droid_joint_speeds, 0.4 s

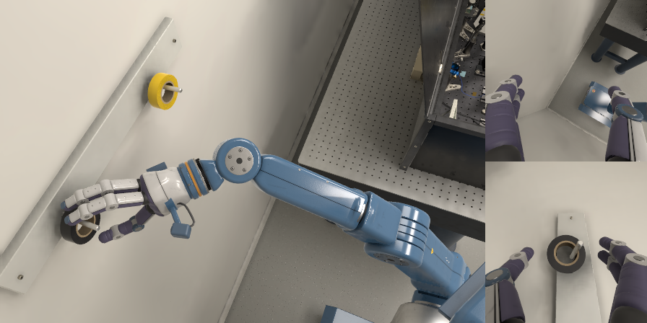R joints 156 -7 41 73 -47 -58, 686 24 753, 67 74 1, -2 1 100, 100, tips 0 -60 145, 12 58 147, -12 58 147. L joints 172 20 75 15 -81 20, 550 245 477, 28 -54 -80, -89 -45 0, 126, tips 0 75 145, 12 -74 147, -12 -74 147. Torso joints 741. Camera 351 102 1304, 27 -40 -88, -91 -39 -10

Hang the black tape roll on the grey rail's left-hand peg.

[0.39, 0.22, 0.57, 0.06, -0.13, -0.30, 0.20, 0.000, 0.000, 0.000, 0.000, 0.000, 0.000, 0.000, 0.000, 0.000, -0.02, 0.00, -0.02, 0.01, 0.00, 0.00, 0.00, 0.000, 0.000, 0.000, 0.000, 0.000, 0.000, 0.000, 0.000, 0.000, 0.000]
